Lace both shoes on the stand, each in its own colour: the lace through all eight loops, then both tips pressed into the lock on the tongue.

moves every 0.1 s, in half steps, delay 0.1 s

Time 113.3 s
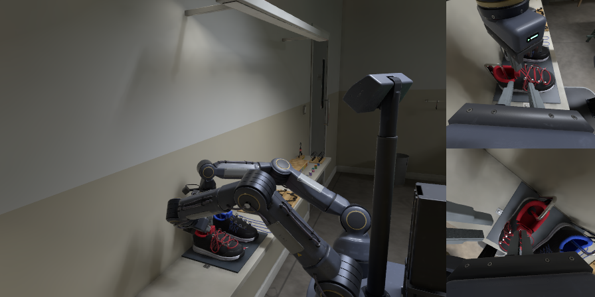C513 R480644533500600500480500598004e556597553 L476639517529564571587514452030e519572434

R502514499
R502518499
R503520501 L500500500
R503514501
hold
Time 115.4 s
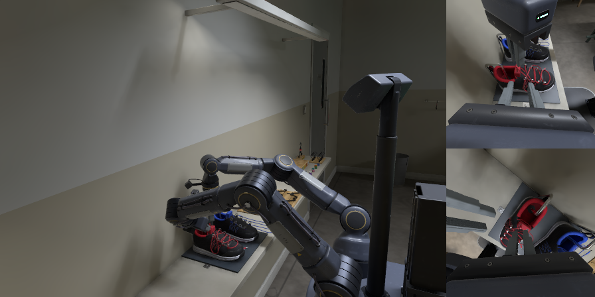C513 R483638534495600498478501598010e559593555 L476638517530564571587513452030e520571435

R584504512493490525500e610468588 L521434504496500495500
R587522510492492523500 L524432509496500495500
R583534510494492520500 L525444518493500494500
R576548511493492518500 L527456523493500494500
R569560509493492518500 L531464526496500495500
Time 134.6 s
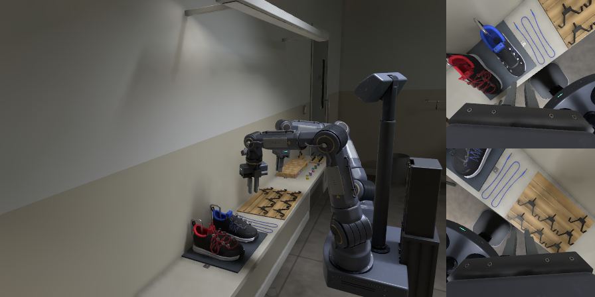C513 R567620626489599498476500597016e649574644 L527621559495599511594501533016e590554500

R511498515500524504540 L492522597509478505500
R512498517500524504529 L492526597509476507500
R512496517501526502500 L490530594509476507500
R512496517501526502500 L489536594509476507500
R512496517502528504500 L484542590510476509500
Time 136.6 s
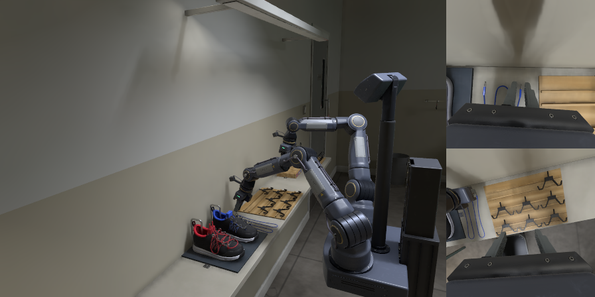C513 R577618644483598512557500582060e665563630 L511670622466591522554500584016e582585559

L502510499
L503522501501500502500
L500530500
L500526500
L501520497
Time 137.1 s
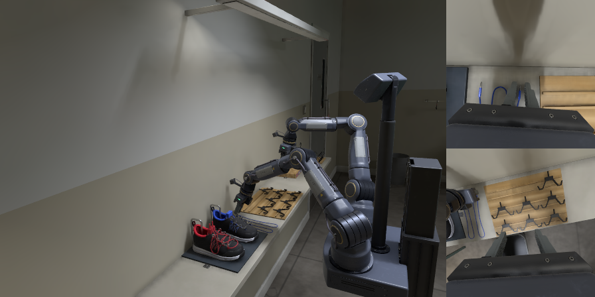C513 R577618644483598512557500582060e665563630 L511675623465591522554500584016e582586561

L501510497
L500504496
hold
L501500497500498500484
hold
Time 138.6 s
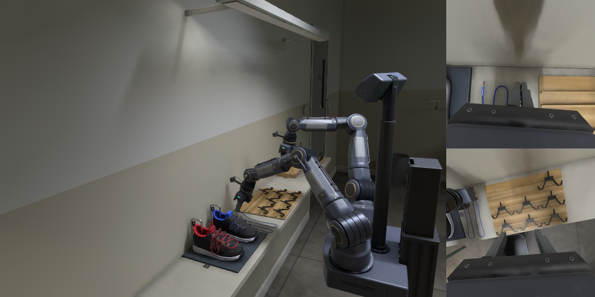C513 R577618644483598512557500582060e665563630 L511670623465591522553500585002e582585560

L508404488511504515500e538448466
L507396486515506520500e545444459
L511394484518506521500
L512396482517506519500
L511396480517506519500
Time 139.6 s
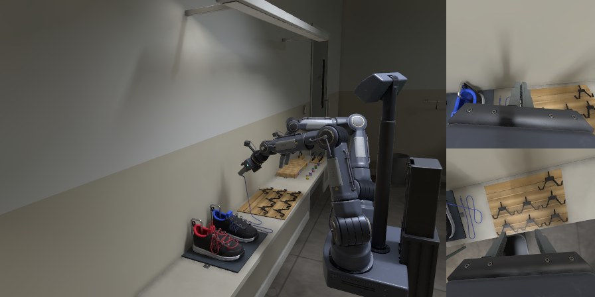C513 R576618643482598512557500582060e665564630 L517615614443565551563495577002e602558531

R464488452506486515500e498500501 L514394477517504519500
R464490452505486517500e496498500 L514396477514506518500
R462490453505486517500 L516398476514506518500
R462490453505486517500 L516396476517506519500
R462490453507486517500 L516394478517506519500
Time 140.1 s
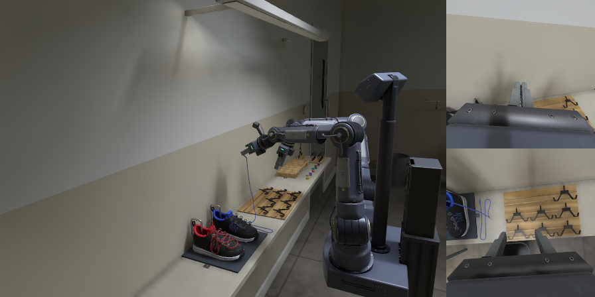C513 R566616631467593514546503589060e664563630 L520587609436546562568496573002e609553515

R465490454506486515500 L515394478516504517500
R465490454505486515500 L515392478516504517500
R466490456505486515500 L514396481514506518500
R463490455505486515500 L514392481514506518500
R464490457505486515500e479508511 L514392481516504517500
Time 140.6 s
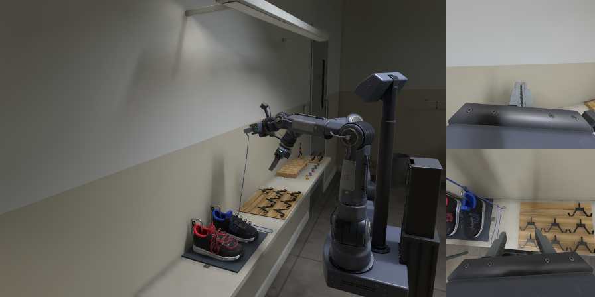C513 R556614620452587513534504594060e661563630 L524558603434525571572497569002e612551502

R467492458506488515500e479508511 L513392484516504517500
R469492459506488515500 L513394484513506516500
R468492457505488515500 L512394486513506516500
R467490458505488515500 L510392487514504518500
R468490462504488514500 L510394489513504514500e493500509
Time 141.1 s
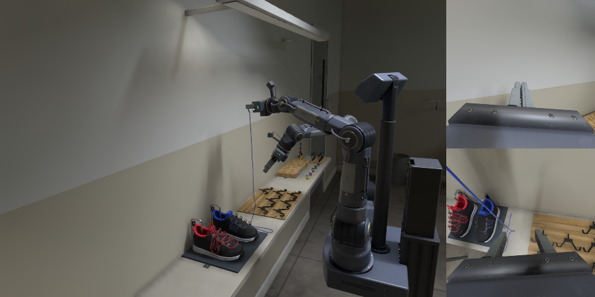C513 R545612607438578511521503598060e653565633 L527526599435504576576499565002e609551496

R470492461504486514500 L510392489511504510500
R473492464506488513500 L508400492
R476494469505490511500 L507412495502500504500
R481494476501494508500 L505432496
R488496483502496506500 L506456498
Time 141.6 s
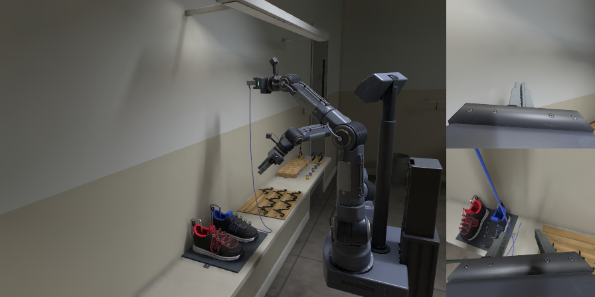C513 R538610599430571507511501599060e648566633 L528503598436497577577500564002e606551502

R495496489 L504476498
L503490497
L503496497
hold
hold
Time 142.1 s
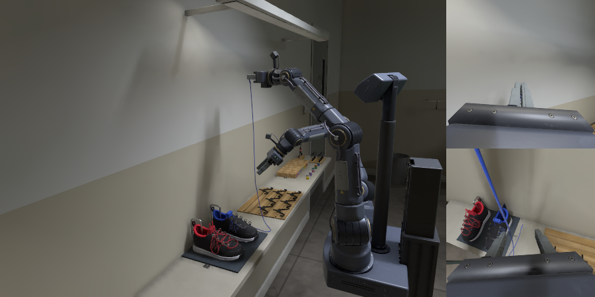C513 R537610598429570507510500600060e646566633 L529498597436497577577500564002e604552507

hold
hold
hold
hold
hold
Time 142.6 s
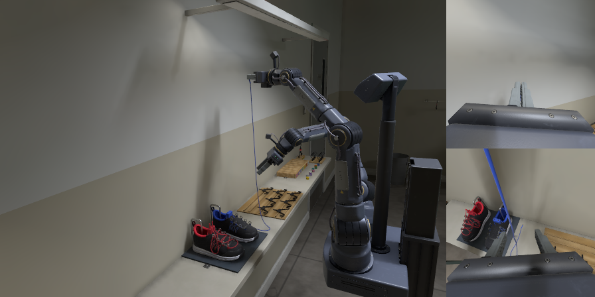C513 R537610598429570507510500600060e646566633 L529498597436497577577500564002e604552507

hold
hold
hold
hold
hold
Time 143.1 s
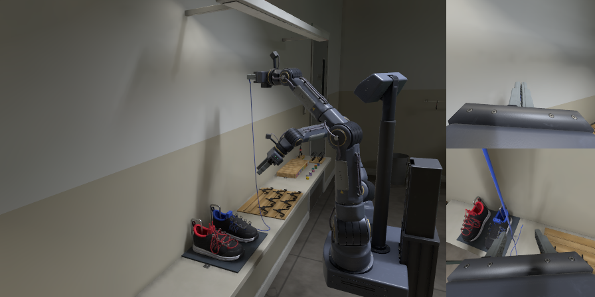C513 R537610598429570507510500600060e646566633 L529498597436497577577500564002e604552507

hold
hold
hold
hold
hold
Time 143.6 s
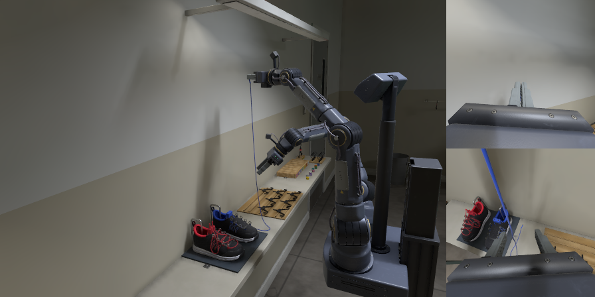C513 R537610598429570507510500600060e646566633 L529498597436497577577500564002e604552507

hold
R487538486500496500500e473514514
R473572473500492500500e447524519
R471574473500492500500e447524514
R480550478e464516507
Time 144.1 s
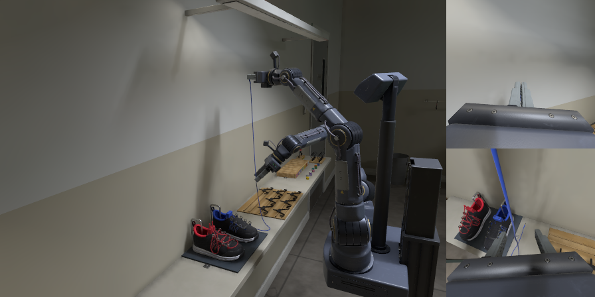C513 R533620594429570504506500600060e641568635 L529498598436497577577500564002e604552507

R493524488499498503500e482508503
hold
R502500499500500500500
R502498499500500500460
R502498499500500500460
R502498499500500500460
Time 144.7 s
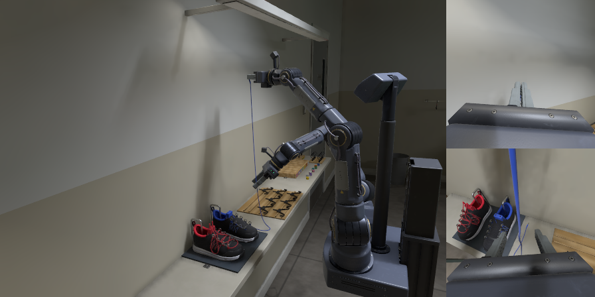C513 R531625593428569503505500600060e636570636 L529498597436497577577500564002e604552507

hold
R501498497500500500460
R502498499500500500466
hold
hold
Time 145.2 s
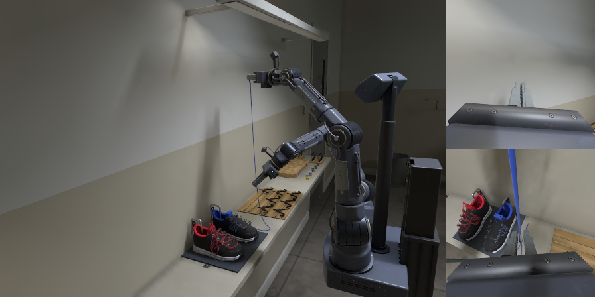C513 R531625593428569503505501600002e636570636 L529498597436497577577500564002e604552507

R501496497 L500500496
R501490497 L496504486497502499500
R500480500501500502500 L492512475493506499500
R498466501502500504500 L481524460487508495500
R496456502502500504500 L476536449482510493500
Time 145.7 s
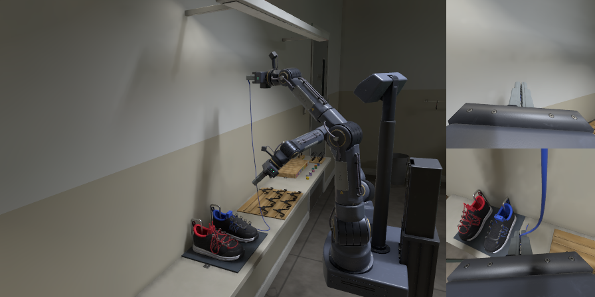C513 R531623593428569503505501600002e636570636 L527500595438499578578502562002e603552504

R496448502500502504500 L470544441480514494500
R494444502501502506500 L469552439477514492500
R494442502501500506500 L471558443477514492500
R494442502501500506500e504498498 L473562447477514492500
R494442502501502506500e502498499 L474564450477516492500
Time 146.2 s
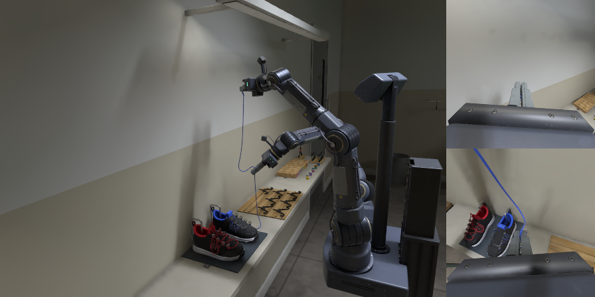C513 R529609594425566504505500600002e639568634 L519513581448518583585507552002e596552494

R495442504501502506500e501496497 L476568454474516491500
R495440504501500506500 L476572456474514491500
R497442503500500504500 L479572461477514492500
R496440502501502506500 L481576462477514492500
R494440502501502506500 L482580464474514491500
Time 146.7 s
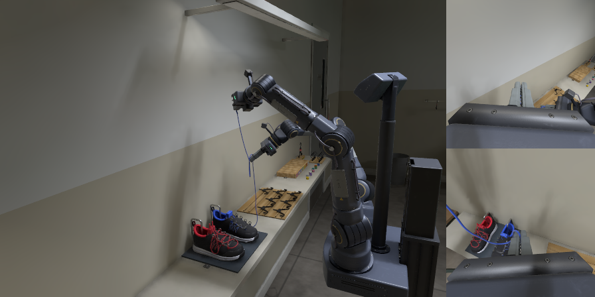C513 R528593595421562504506500600002e640567633 L511532568462540583592511537002e591553491

R495440504501500506500 L486582467474514491500
R496440506501500506500 L485584471474514491500
R495438504501502506500e487502495 L491584474474516491500
R494438502501502506500 L494584476474516491500
R495440504501500506500 L495584478475514493500e485504522
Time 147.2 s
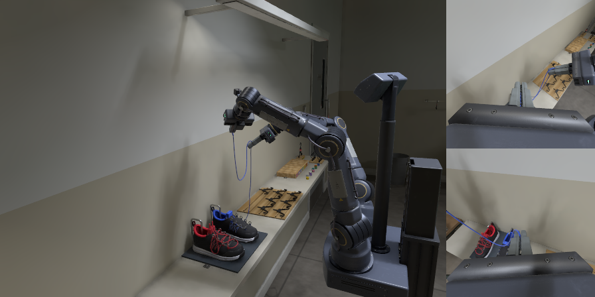C513 R526577596418557506507500600002e638566631 L507555560477561576597510521002e586555493

R495436504501500506500 L498586481474516491500
R495436504501502506500 L504586483474516491500
R495434504501502506500 L504590483473516492500
R495432504501502506500 L509588485473516492500
R495434504501500508500 L515582489473516492500
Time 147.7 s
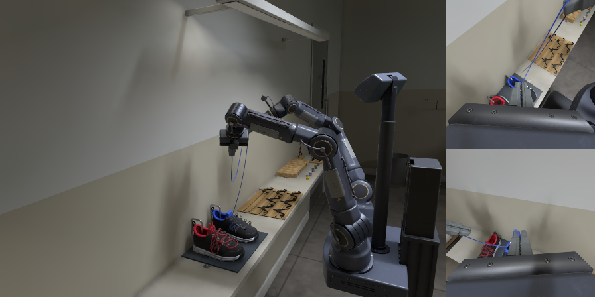C513 R524560597415553506508500600002e634565627 L506579555493579561600506504002e582556497

R494436502501500508500 L518578490478512494500
R497440503501502506500 L519568494487508495500
R498450501 L519554494492504497500
R498462501500500504500e477502486 L517542495
R499472503 L513526499
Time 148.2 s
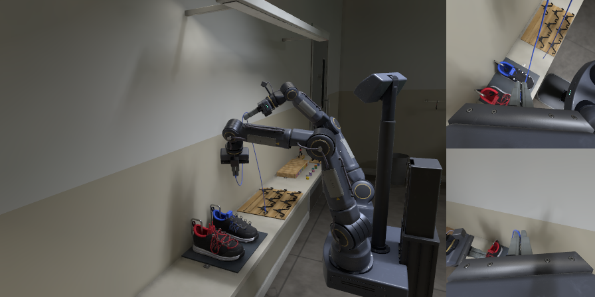C513 R522544598413549507509500600002e628564621 L510599553503588547600500494002e582556499

R502482504 L508514499
R503492501501502502500 L506506499
hold
hold
hold
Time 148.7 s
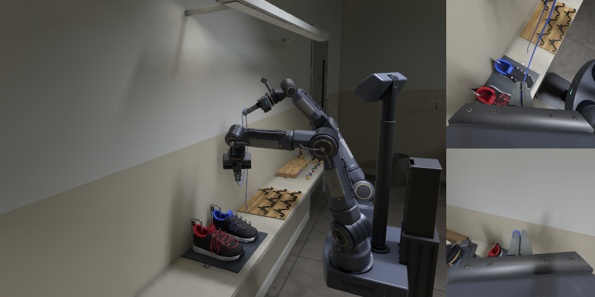C513 R521540599412547508509500600002e626564619 L512604552503588547600500494002e583556497

L502498499
R504498498
hold
hold
hold
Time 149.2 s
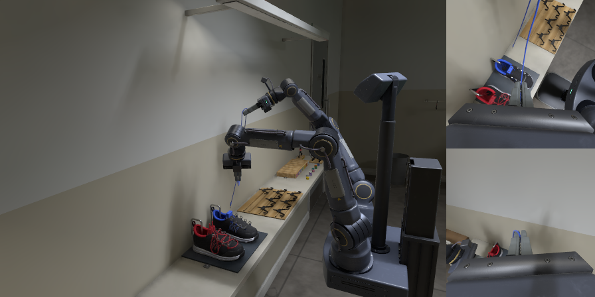C513 R521540598412547508509500600002e626564619 L511604552503588547600500494002e583556497

hold
hold
hold
hold
hold
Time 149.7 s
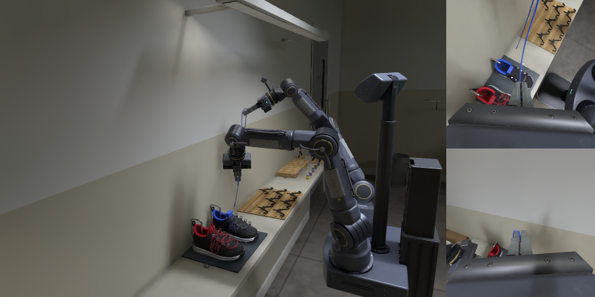C513 R521540598412547508509500600002e626564619 L511604552503588547600500494002e583556497

hold
hold
hold
hold
hold
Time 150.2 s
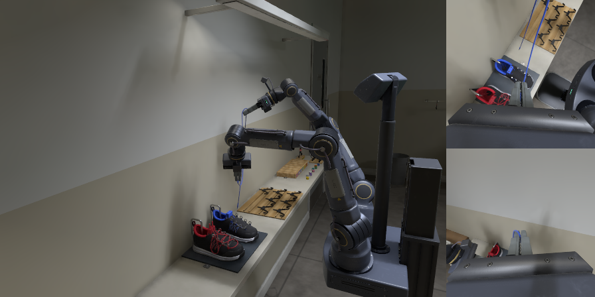C513 R521540598412547508509500600002e626564619 L511604552503588547600500494002e583556497

hold
hold
hold
hold
hold
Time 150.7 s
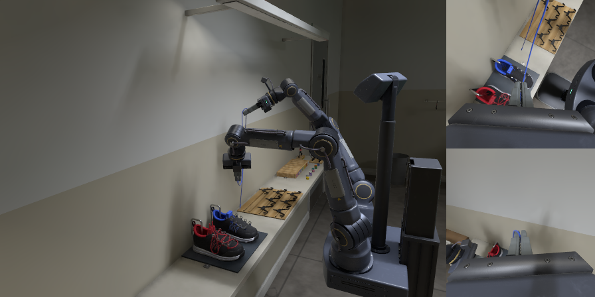C513 R521540598412547508509500600002e626564619 L511604552503588547600500494002e583556497

hold
hold
hold
hold
hold
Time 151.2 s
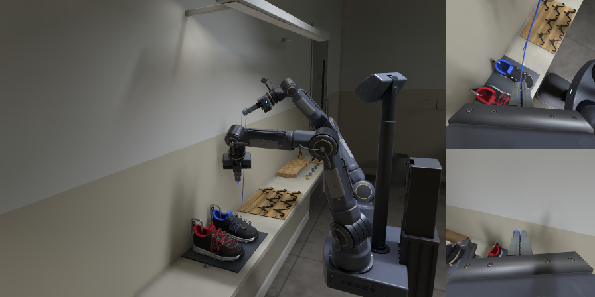C513 R521540598412547508509500600002e626564619 L511604552503588547600500494002e583556497

hold
hold
hold
hold
hold
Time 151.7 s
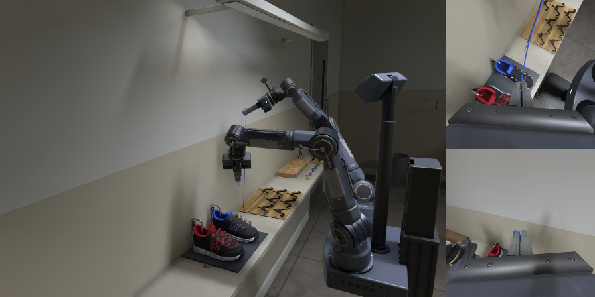C513 R521540598412547508509500600002e626564619 L511604552503588547600500494002e583556497

hold
hold
hold
hold
hold
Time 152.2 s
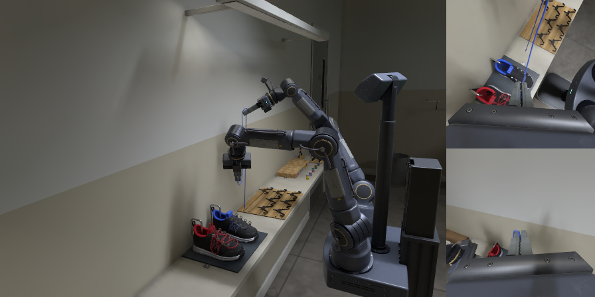C513 R521540598412547508509500600002e626564619 L511604552503588547600500494002e583556497

hold
hold
hold
hold
hold
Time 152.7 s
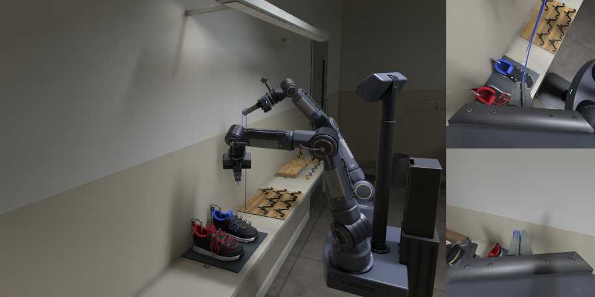C513 R521540598412547508509500600002e626564619 L511604552503588547600500494002e583556497

hold
hold
hold
hold
hold
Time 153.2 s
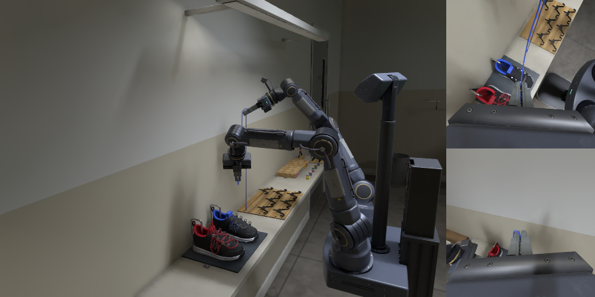C513 R521540598412547508509500600002e626564619 L511604552503588547600500494002e583556497

hold
hold
hold
hold
hold
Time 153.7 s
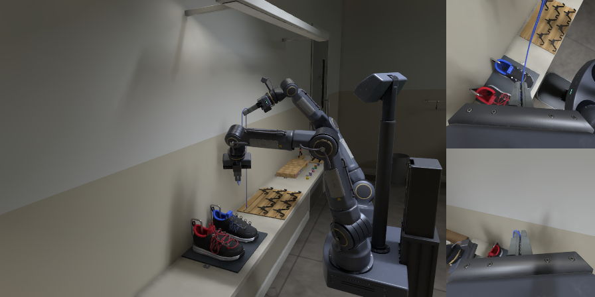C513 R521540598412547508509500600002e626564619 L511604552503588547600500494002e583556497

hold
hold
hold
hold
hold
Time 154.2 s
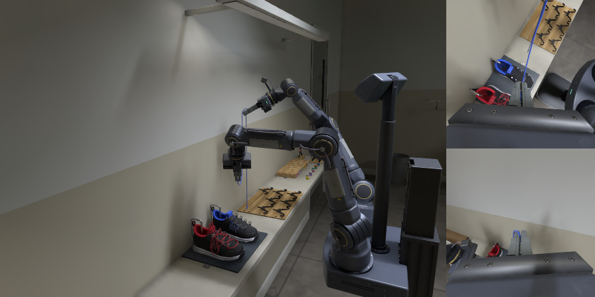C513 R521540598412547508509500600002e626564619 L511604552503588547600500494002e583556497

hold
hold
hold
R509496500 L504492505503496501500
R518494501499502498500 L507484510505492502500
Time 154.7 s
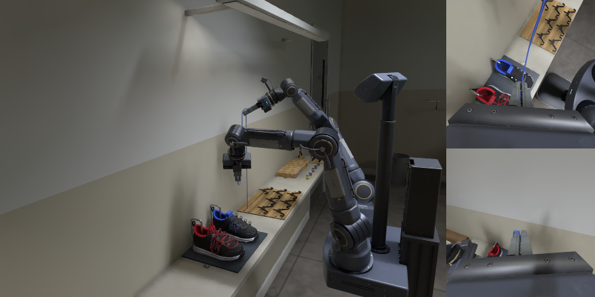C513 R521540598412547508509500600002e626564619 L511604552503588547600500494002e583556497

R532492504499504498500 L511476519508488503500
R541492504499506498500 L511468526508482503500
R552490510500510496500 L515460535511476504500
R558490514499512494500 L520452541513472505500
R561492519498512494500 L524450546516470506500
